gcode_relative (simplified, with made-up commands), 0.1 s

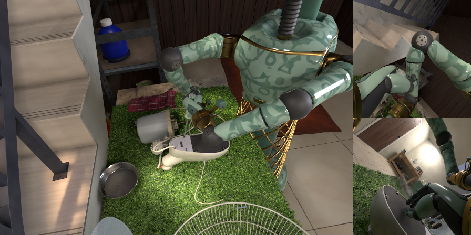R 287 -112 101, 36 36 -86, 37 79 48, 6, tips 13 31 104, 18 50 105, 4 50 105. L 258 -180 285, -95 -28 -12, -27 96 -8, 0, tips 30 -57 88, 15 -31 53, 5 -31 51. Camera 730 144 740, -52 -48 -71, -60 79 -10

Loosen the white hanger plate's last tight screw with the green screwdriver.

T1 G91 G1 X-0.6 Y0.2 Z0.3 A0.0 B-0.1 C0.0 S30.7
T2 G91 G1 X1.1 Y-4.8 Z0.4 A-0.5 B0.8 C4.4 S0.0
